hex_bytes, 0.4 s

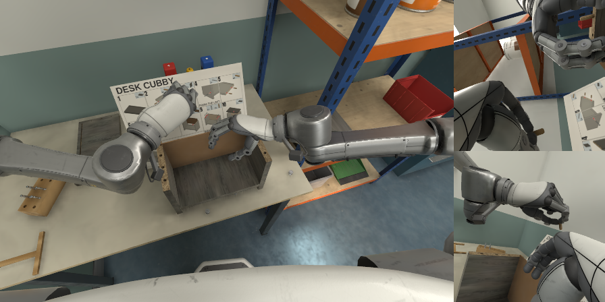R -10 469 317, -58 81 -13, -78 -49 40, 46, tips 14 20 134, 25 82 135, 6 82 135, -12 83 131. L -121 353 405, -16 29 94, -87 42 -28, 0, tips 18 -43 123, 19 -60 123, 7 -48 70, -11 -46 62. Base. Head -5 56. Camera 1481, 0 83 56, 100 0 0

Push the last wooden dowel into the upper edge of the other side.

8008008008008008008E38008008008008008008008008008008008008BE98A688A1C7F79E0FEA800800800800800800800800800800800800800800800800800
